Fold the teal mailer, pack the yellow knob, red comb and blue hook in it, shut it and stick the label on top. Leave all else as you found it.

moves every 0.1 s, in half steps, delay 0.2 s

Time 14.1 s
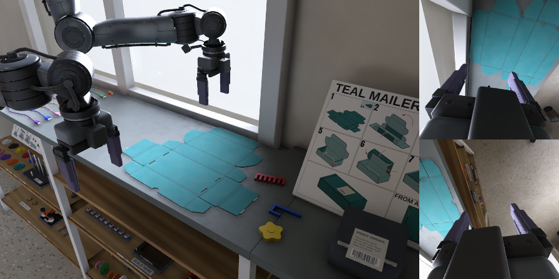C531 R440604386500600500438500421094e350549379 L503603479500600500438500421094e412552473

hold
B501498504
B503494513
B506489526
B509483540
B511478551
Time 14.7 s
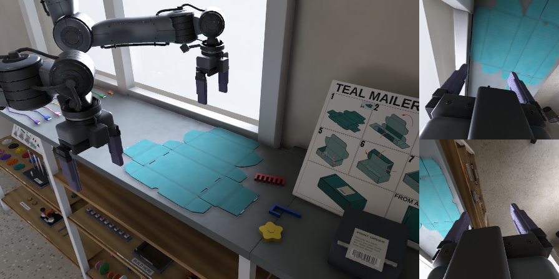C531 R441604386500600500440500420094e350549378 L501603481500600500440500420094e412552473

B514474560
B516471567
B517469571
B517469573
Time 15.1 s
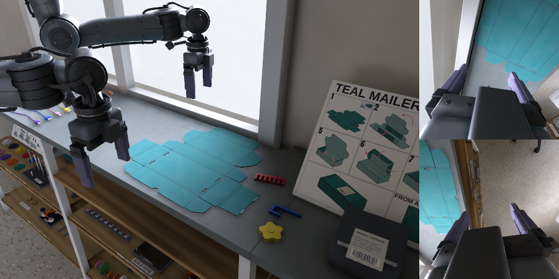C531 R445604390500600500454500411094e357549368 L489603493500600500454500411094e403552471

B517469573
B517470571
B515472565
B513476558
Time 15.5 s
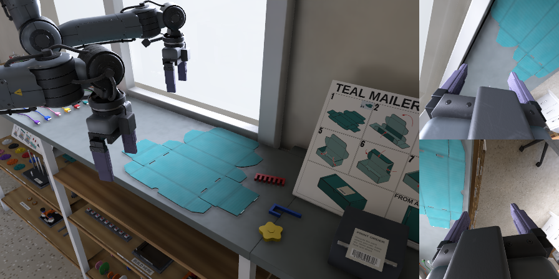C531 R450604396500600500475500403094e369549355 L470603506500600500475500403094e391552465

B511480548
B508484537
B505490524
B503495511
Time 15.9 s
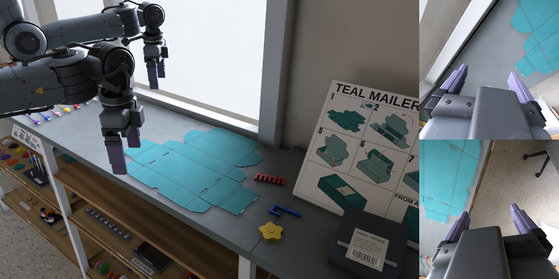C531 R453604401500600500492500400094e381549346 L454603513500600500492500400094e383552459

B502498506
B503497511
B507494521
B511491532
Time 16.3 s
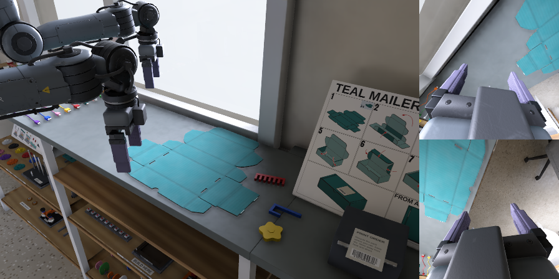C531 R454604402500600500495500400094e384549345 L451603515500600500496500400094e381552458

B514489542
B516486550
B519484558
B521483564
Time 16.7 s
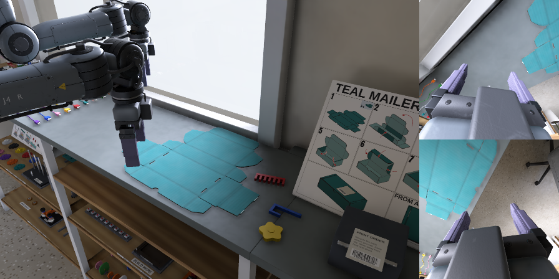C531 R457604409500600500506500400094e392549344 L442603520500600500506500400094e379552456

B523482570
B524480574
B525479577
B526479578
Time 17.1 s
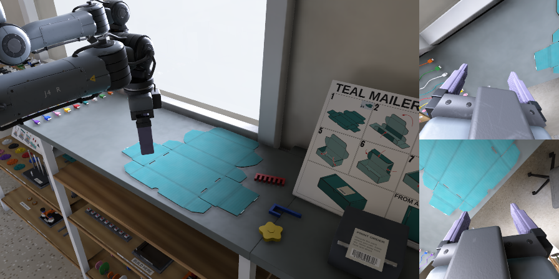C531 R460604421500600500526500403094e410549344 L423603526500600500526500404094e375552451

B527480579
B526480578
B525480576
B524481572
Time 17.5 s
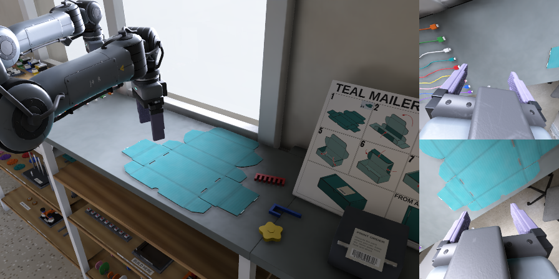C531 R462604433500600500546500411094e430549349 L403603529500600500546500411094e371552445

B523482568
B520484562
B518485555
B515487547
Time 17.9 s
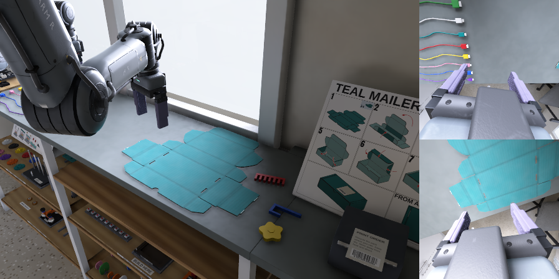C531 R460604449500600500566500425094e448549358 L379603527500600500566500425094e369552438

B512490538
B509492528
B506495519
B503497509
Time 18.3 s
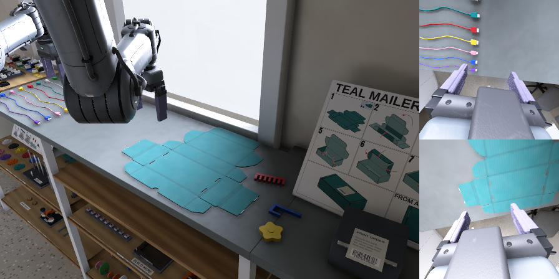C531 R457604456500600500576500435094e459549366 L366603523500600500576500435094e368552433

hold
hold
hold
hold
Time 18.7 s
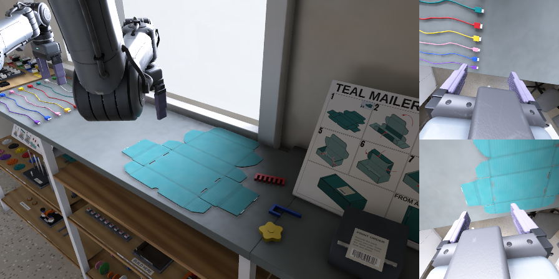C531 R456604458500600500577500437094e461549368 L364603522500600500577500437094e368552432

R500502500 L500502500
R500512500e500512500 L500512500e500512500
R500524500e500524500 L500524500e500524500
R500526500e500528500 L500526498e500528500
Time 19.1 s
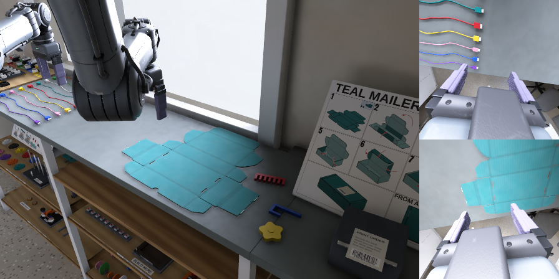C531 R456604458500600500577500437094e461549367 L364603522500600500577500437094e368552432

R500514500e500518500 L500516500e500518500
R500504500
hold
hold
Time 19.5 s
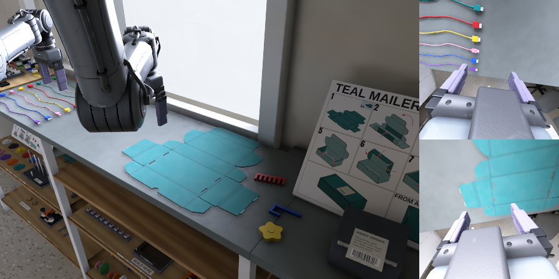C531 R456609458500600500577500437094e461554367 L364608522500600500577500437094e368557432

hold
R502502498 L504500498500500500494
R517512487 L521504492
R536526471 L541510483500500500485
R554538454500502500500 L562514473
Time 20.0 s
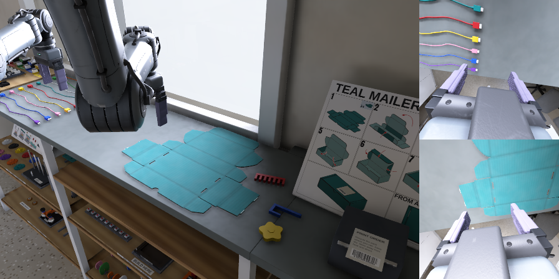C531 R456609458500600500577500437094e461554367 L365608522500600500577500437094e368557432

R564546447 L575516468500500500487
R571550443500502500500 L587520464
R573552441 L595520463500502500488
R573552441500502500500 L599520461
